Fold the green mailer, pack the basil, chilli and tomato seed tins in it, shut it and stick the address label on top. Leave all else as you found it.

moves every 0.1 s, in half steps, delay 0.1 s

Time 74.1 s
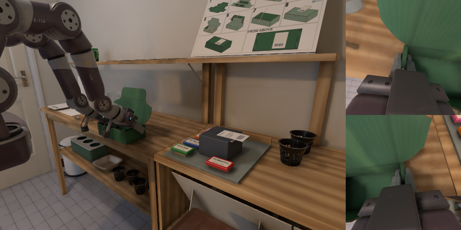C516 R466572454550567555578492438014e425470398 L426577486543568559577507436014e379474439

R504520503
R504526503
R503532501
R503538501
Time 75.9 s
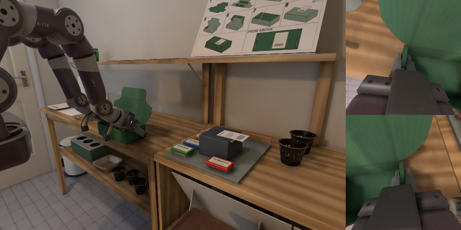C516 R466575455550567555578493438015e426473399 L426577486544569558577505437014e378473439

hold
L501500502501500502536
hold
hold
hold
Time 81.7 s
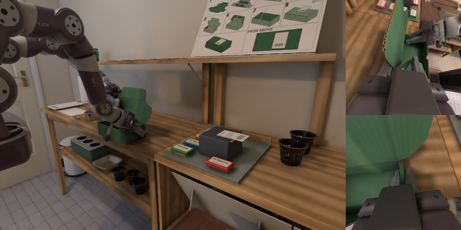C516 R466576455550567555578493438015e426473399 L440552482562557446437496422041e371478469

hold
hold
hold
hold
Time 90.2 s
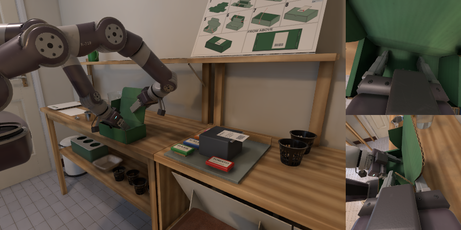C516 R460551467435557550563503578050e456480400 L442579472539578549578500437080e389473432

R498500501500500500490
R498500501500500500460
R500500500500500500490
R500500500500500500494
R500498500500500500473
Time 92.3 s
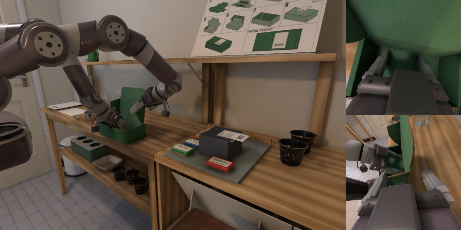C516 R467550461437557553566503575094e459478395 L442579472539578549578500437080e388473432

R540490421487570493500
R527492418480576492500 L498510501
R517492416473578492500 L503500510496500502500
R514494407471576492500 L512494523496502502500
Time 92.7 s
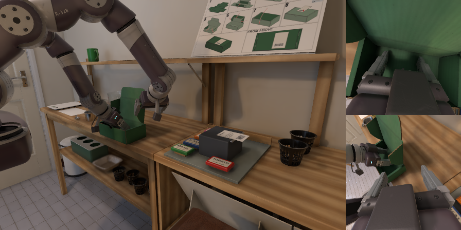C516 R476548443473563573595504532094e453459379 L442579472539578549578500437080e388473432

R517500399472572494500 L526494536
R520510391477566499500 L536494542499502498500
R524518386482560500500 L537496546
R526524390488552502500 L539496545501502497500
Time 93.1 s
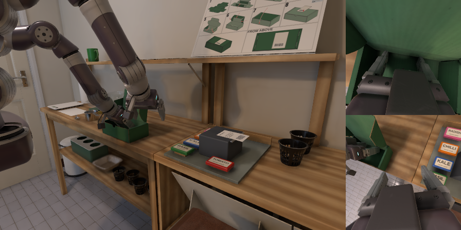C516 R480548425510575565599502483094e439446368 L446579478539579547577500436080e390474437

R527528391490548503500 L540498547
R526526403492542502500 L539496545502502499500
R521520419492536502500 L537496544
R513512443494526501500 L518482522500502500500
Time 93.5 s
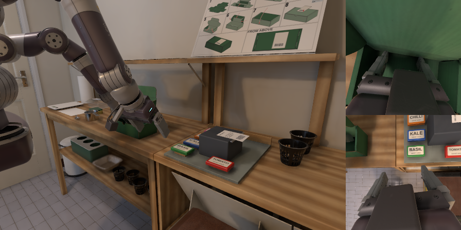C516 R486553400531580551585501447094e437446360 L455579488540579547576500436080e394479442

R505504475 L488460486
L464434462
L452418451500502500500
L437420454500508500500
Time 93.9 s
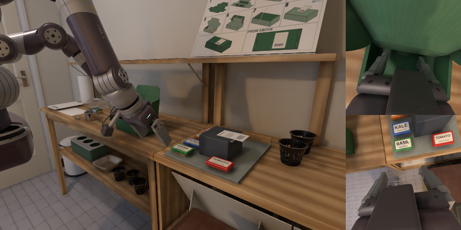C516 R489556391537582544576500435094e436447358 L455571488540579547576500435080e391472441

L417434462498516501500
L401452470497522504500
L395466476497526506500
L401476479497526506500
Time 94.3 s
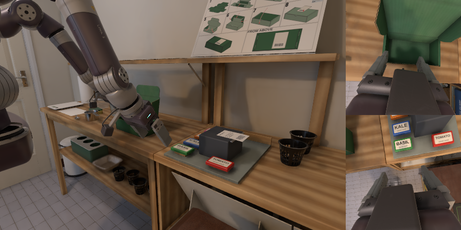C516 R489556391537582544576500435094e436447358 L439556480545579542568500426080e375455435

L419484484496520505500
Re502500499 L434488487496516505500e420518467
Re503500501 L440490489498514505500e439506473
L440488489498516505500e459482486
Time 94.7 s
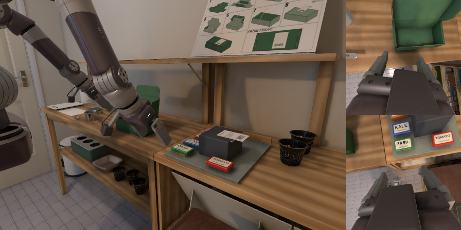C516 R488556391537582544576500435094e437447358 L422551476549581532555500416080e354456428

L435486489497518504500e467466493
Re501500502 L433484488497518504500e473454500
L431484484497518504500
L431482484497518504500
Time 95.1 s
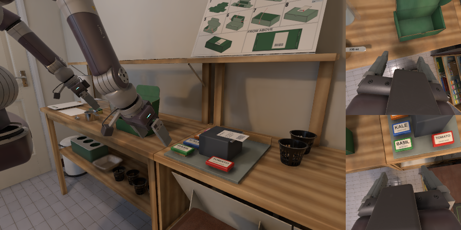C516 R489556391537582544576500435094e437446358 L409548474551583525544500410080e345450426

L439486487499518503500
L462492493
hold
hold
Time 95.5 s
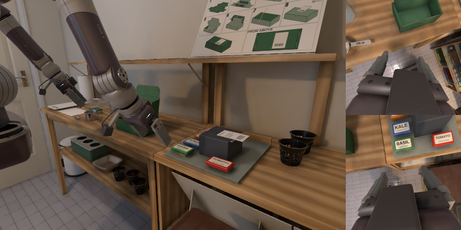C516 R489556391537582544576500435094e437446358 L397545471552583518533500406080e340444424

hold
L496500497
hold
R496498497
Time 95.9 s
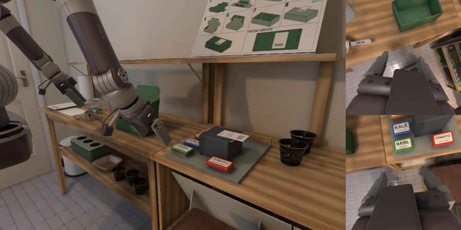C516 R489556391537582544576500435094e437446358 L397545471552583518533500406080e340444425

R496496497
hold
R499498498
hold
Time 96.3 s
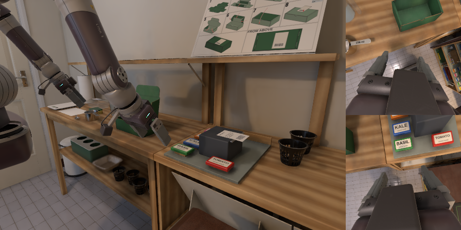C516 R488556391537582544576500435094e437446358 L397545471552584518533500406080e340444425

hold
B503500500
B514499498
B529499496
B541499495
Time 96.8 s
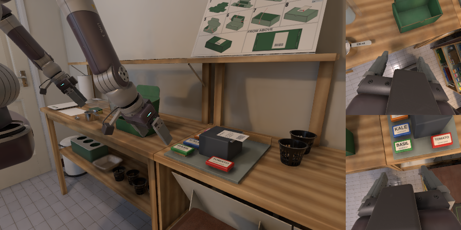C516 R490555392538581544576500435094e439446360 L399545473552583518533500406080e342444426

B545498495
L503502505 B540498496
B529499497
hold
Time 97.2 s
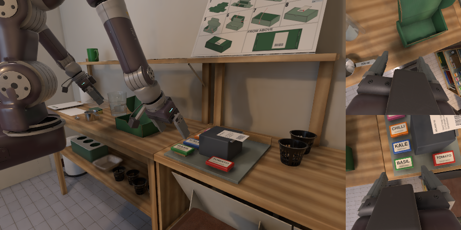C516 R504556405538582543575500434094e450446372 L414546487552584517532500405080e354444440

hold
hold
hold
hold
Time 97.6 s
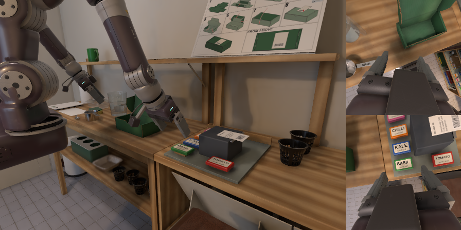C516 R504555404538582543575500434094e452446373 L413545487552583517532500405080e356444442

hold
hold
hold
R496514522503500501500
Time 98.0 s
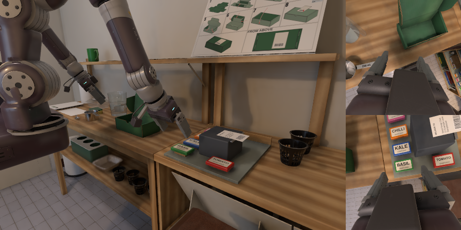C516 R505556405538582543575500434094e452446374 L414545488552584517532500405080e357444442

R496534549505498504500
R496540561505496506500
R495540559505498506500
R497542547505498504500
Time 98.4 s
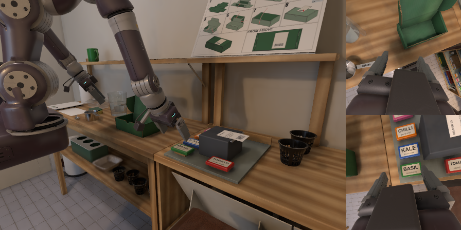C516 R504562414535582545575504435094e457451379 L414545487552584517532500405080e357444442

R500542534
R502532517
R498520505
R491510505
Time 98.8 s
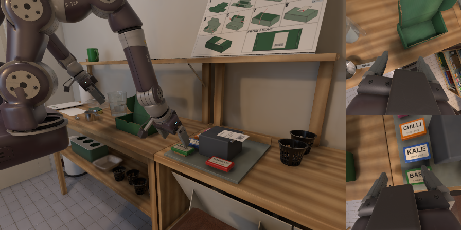C516 R505571422533582547576507435094e462459384 L414545488552584517532500405080e357444442

R486506507
R483506511
R483504511
R488496506
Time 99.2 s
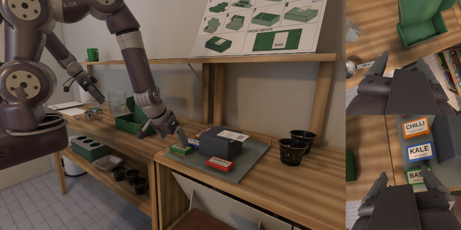C516 R503571423534581547576505435094e460460386 L414545487552584517532500405080e357444442

R496484500e487490493
R504472482500500500500
R512468462498500496500
R521474453495500494500
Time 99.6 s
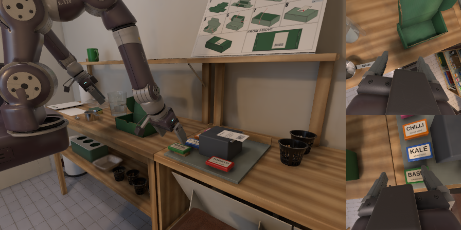C516 R503567421534582546576505435094e458457384 L414545488552584517531500405080e357444442

R526486455495500494500
R516494471495500496500
R506498490
hold
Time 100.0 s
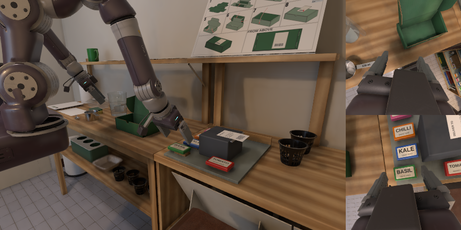C516 R507565414537582544576500435094e458455379 L414545487552584517532500405080e356444442

hold
R505522506
R514544513
R514548513500498500500
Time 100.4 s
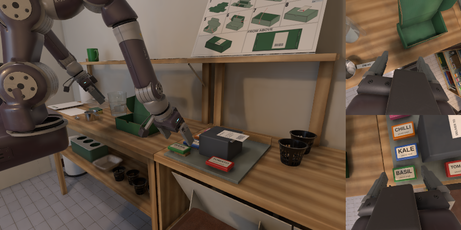C516 R508568415537582544576500435094e459456380 L414545487552583517532500405080e357444442

R508540511
R504524507
hold
hold
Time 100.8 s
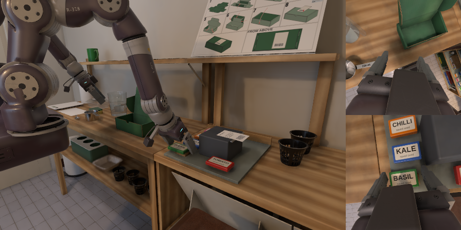C516 R510576417537582544577500436094e464464383 L414545488552584517532500405080e356444442

hold
R499498498500500500476
hold
hold
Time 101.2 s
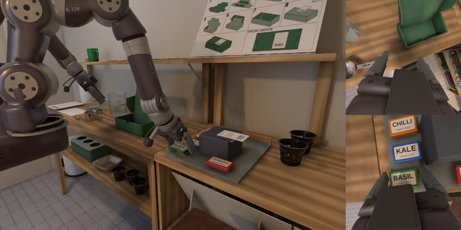C516 R510576417537582544577500436088e464464382 L414545487552584517532500405080e357444442

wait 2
R496498500500500500495
R496494500
R493476499
R488454502
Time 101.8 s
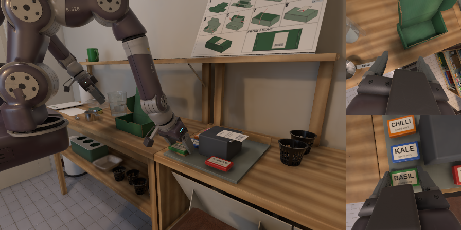C516 R510575416537582544576500436074e464464382 L414545487552584517532500405080e357444442

R470442520
R452444546
R433454571
R421464586500500500500
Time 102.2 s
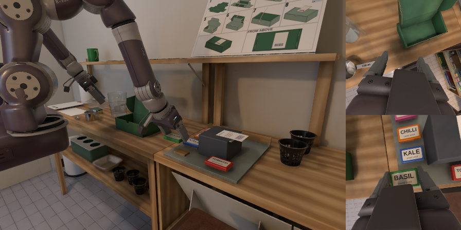C516 R504565421537582544576500435074e455455383 L414545487552584517532500405080e357444442

R420470589
R419472587e440492523
R422476584503500501500e460486532
R424480583e475476551 Le499500498
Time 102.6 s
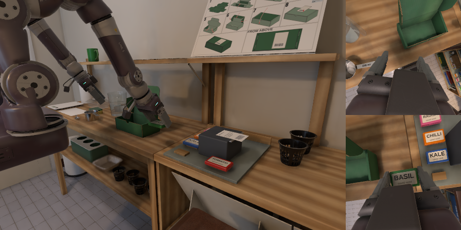C516 R490559438538582543576499435074e439453388 L414545488552584517532500405080e357444442

R421486586
R418492593
R415496596
R416502594
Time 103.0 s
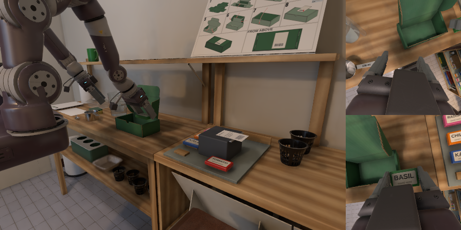C516 R474555456538582543575499434074e434448402 L414545488552584517532500405080e356444442

R426504584
R440504567
R459502546
R480500522
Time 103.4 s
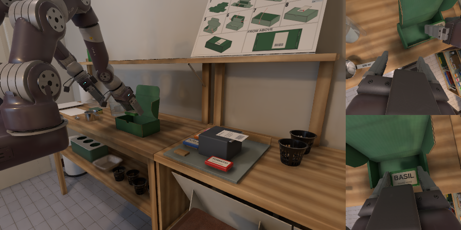C516 R456556476538582543575500434074e427450415 L414545488552584517532500405080e356444442

hold
R499496498
hold
R502508504
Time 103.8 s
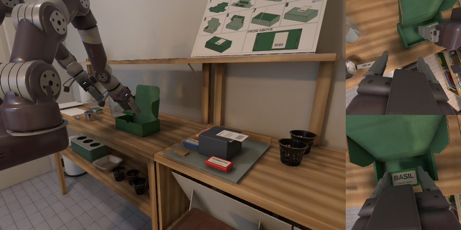C516 R453557479538582544576500434074e425451417 L414545488552584517532500405080e356444442

R509528513
R516542521
R517550525
R515552524
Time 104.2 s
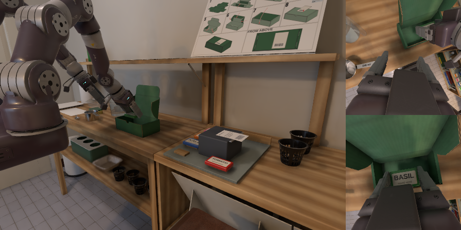C516 R455562482538582543576500434074e427456421 L414545488552584517532500405080e356444442

R513552520
R510548515
R505542506
R503528501
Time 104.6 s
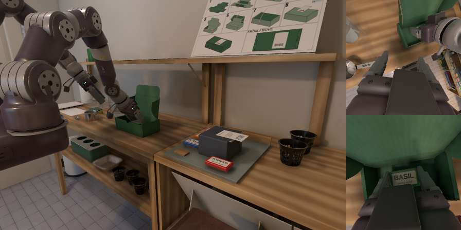C516 R458572487538582543576500434074e430466428 L414545488552584517532500405080e356444442

R501512497
hold
hold
hold
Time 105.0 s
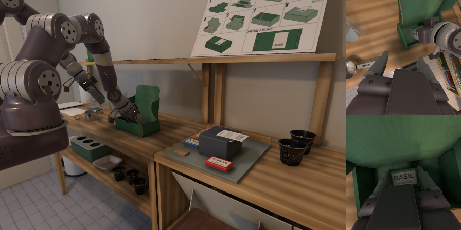C516 R459578487538582544576500435074e430470430 L414545488552584517532500405080e356444442

R499498498
R499498498500500500520
hold
hold
hold
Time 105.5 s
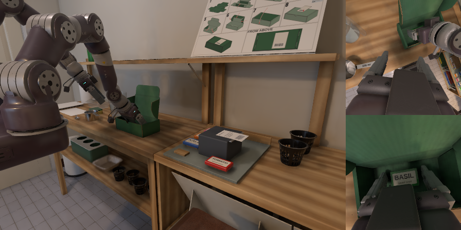C516 R459578487538582544576500435094e430470430 L414545488552584517532500405080e356444442

R499494498
R498466496
R497430490
R496408466
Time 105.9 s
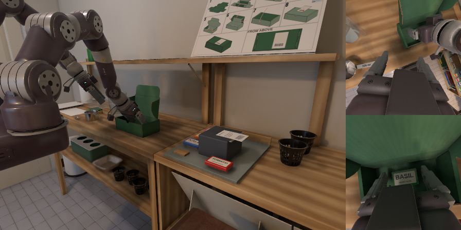C516 R459573487538582544576500435094e430467429 L414545488552584517532500405080e356444442

R500404435
R523424409
R552450396
R578474394
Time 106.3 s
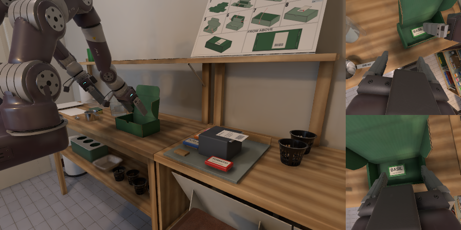C516 R461555472537581544576501435094e429450414 L414545488552583517531500405080e356444442

R592490400
R590502421
R581506444
R577508457
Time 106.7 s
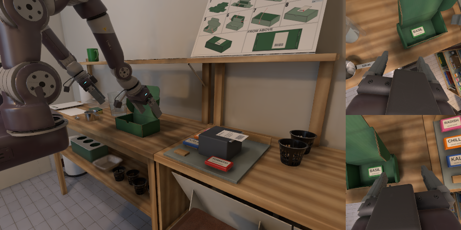C516 R480553454537582544576501435094e436448397 L414545487552584517531500405080e356444442

R567508465e515534468 Le500498500
R556506473e525514492
R548504479
R546504485
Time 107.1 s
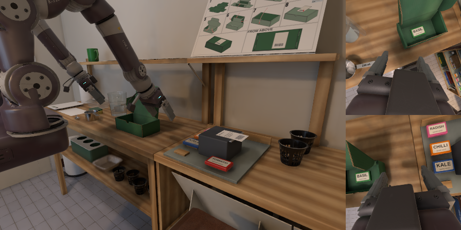C516 R493554448537582544576500435094e441453392 L414545487552583517532500405080e357444442

R545506488
R543504487
R562506481
R595510475
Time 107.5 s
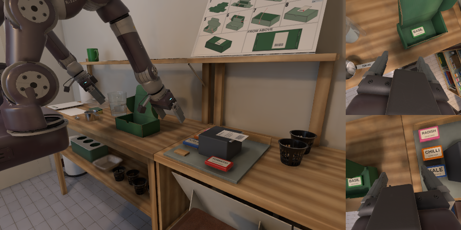C516 R503556446537582544576500435094e450452395 L414545488552584517532500405080e357444442

R605514472
R591512475
R557504484
R521496493501502497500
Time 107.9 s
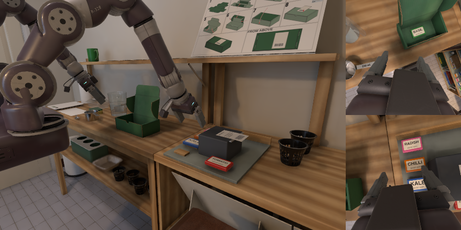C516 R523560440537582544576501435094e466455395 L415545488552584517532500405080e357444442

R504492498
hold
hold
hold
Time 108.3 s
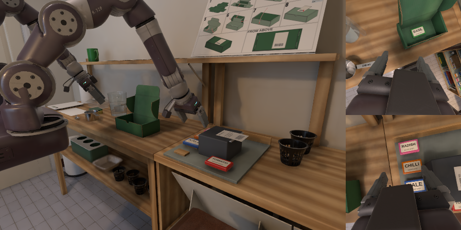C516 R524559440538582544576500434094e467456395 L414545487552584517532500405080e357444442

R508518520505500504500
R517538541506500508500
R520546542505500506500
R514544531505500504500
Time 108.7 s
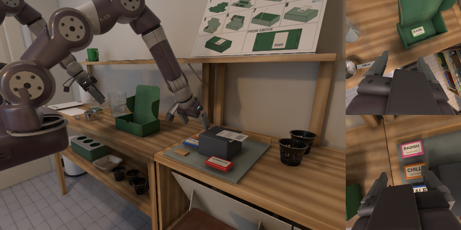C516 R527565445535582546575505435094e471460397 L414545487552584517532500405080e357444442

R507532517
R500518504
R491508505
R481508512
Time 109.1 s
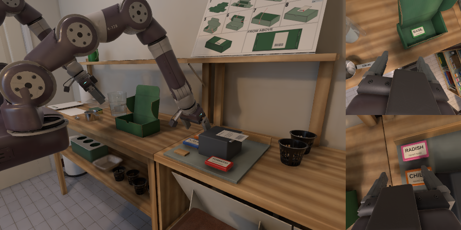C516 R529571449534581547575506435094e475467401 L414545487552584517532500405080e357444442

R479508516
R480506513
R484496508
R491486500
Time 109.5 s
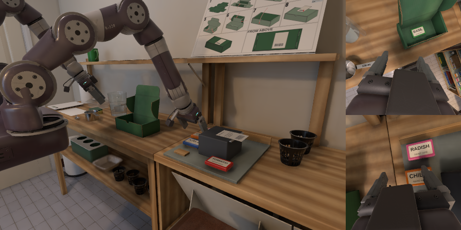C516 R525571452535581547575506435094e473467403 L414545488552584517532500405080e357444442

R503472480500500500500
R511468460498500496500
R520474451495500494500
R523486454494500492500
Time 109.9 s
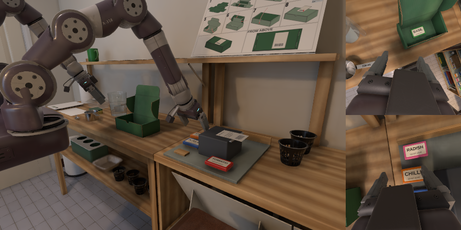C516 R526566448535581546575505434094e472463400 L414545488552584517532500405080e357444442

R515496472495500496500
hold
R499498498
hold
